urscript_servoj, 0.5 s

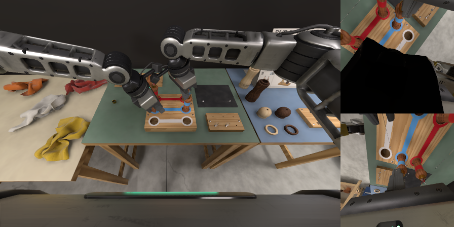R joints 87 15 -91 91 81 -102 -43, 437 -61 151, 3 -26 -97, 88 47 -10, 0. L joints 99 39 -112 119 85 -47 18, 385 39 137, 11 -42 -90, -90 -43 9, 14. Torso joints 476. Base. Head 0 55. Camera 112 0 489, 57 0 -82, 0 -100 0
servoj([1.5121, 0.2702, -1.5865, 1.5944, 1.4184, -1.7851, -0.7575]) # right
rq_move(255) # right
servoj([1.7280, 0.6762, -1.9488, 2.0855, 1.4903, -0.8147, 0.3186]) # left
rq_move(223) # left
set_torso([0.476])
set_base([0.000, 0.000, 0.0000])
set_head([0.0005, 0.9586])

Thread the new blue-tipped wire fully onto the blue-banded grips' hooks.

servoj([1.7202, 0.6675, -1.9514, 2.0802, 1.4773, -0.8100, 0.3279]) # left
rq_move(255) # left
